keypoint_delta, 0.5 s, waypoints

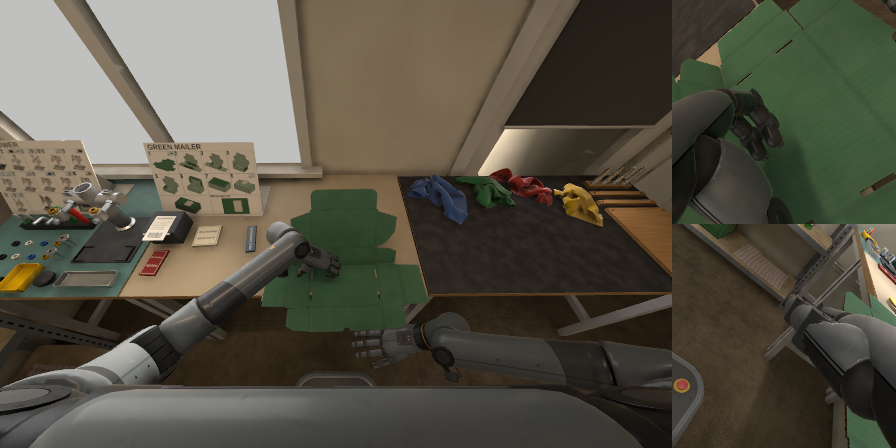R 152 761 111, -10 100 0, -99 -10 2, 28, tips 58 103 73, 33 143 97, 6 153 102, -22 144 97. L -62 701 331, -12 99 -1, -99 -12 -5, 83, tips 18 17 120, 27 -81 104, 6 -85 111, -16 -79 105. Base. Head 0 52. Camera 1548, 0 79 62, 100 0 0

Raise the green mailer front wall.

R510543482453499504465484511t500500500m500500500r500500499 L530514500507501502498498501t500500501i500500501m500500500r500499500 B500500500 E500500
